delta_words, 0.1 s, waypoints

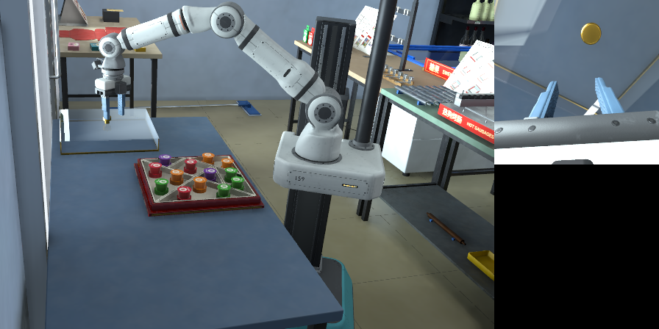R -386 593 1671, 1 100 0, 58 -1 82, 52. Base. Camera 1478, 4 40 91, 100 -9 0

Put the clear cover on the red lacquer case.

R left 26 away 38 ccw 5
